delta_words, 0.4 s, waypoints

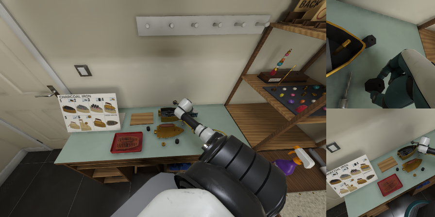R 215 699 562, 6 98 -19, 67 10 74, 11, tips 15 28 124, 15 64 125, 6 44 69, -10 40 61, -21 40 55. Base. Camera 761, 0 72 70, 100 0 0

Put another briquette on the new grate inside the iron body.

R left 74 up 52 away 33 ccw 2 close 11t501513497i502488496m500500497r500500497l500501497 B500500500
